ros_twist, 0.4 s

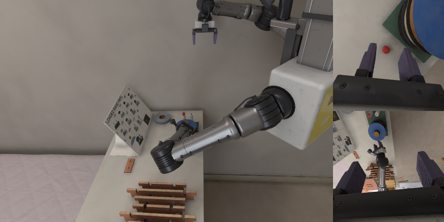R 546 29 574, 0 7 -100, -66 -75 -5, 94. L 481 290 71, 47 -11 -87, -22 -98 0, 42. Base. Camera -307 816 987, 70 -41 -59, -57 -81 -12

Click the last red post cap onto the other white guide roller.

right_twist: {linear: {x: 0.000, y: 0.000, z: 0.000}, angular: {x: 0.00, y: 0.00, z: 0.00}}
right_gripper: {position: 0.094}
left_twist: {linear: {x: 0.031, y: -0.004, z: -0.090}, angular: {x: 0.00, y: 0.00, z: 0.00}}
left_gripper: {position: 0.042}
cmd_vel: {linear: {x: 0.000, y: 0.000}, angular: {z: 0.000}}
